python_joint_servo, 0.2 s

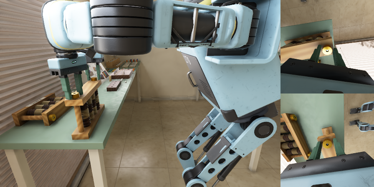R joints 120 10 -89 72 92 -93 150, 567 -25 951, 0 -1 -100, -100 -5 0, 39. L joints 119 40 -87 92 -89 94 -150, 554 220 950, 1 0 -100, 37 93 0, 39. Torso joints 397. Base. Camera 301 716 1109, 5 -95 -32, -100 -4 -5
right.servo_j([2.103, 0.178, -1.552, 1.264, 1.608, -1.617, 2.610])
right.gripper.move(0.039)
left.servo_j([2.078, 0.698, -1.519, 1.599, -1.552, 1.633, -2.622])
left.gripper.move(0.039)
torso.move(0.397)
base.move(0.000, 0.000, 0.000)

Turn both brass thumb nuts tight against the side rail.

right.servo_j([2.100, 0.169, -1.549, 1.252, 1.605, -1.630, 2.152])
right.gripper.move(0.040)
left.servo_j([2.097, 0.698, -1.544, 1.597, -1.538, 1.622, -2.169])
left.gripper.move(0.040)
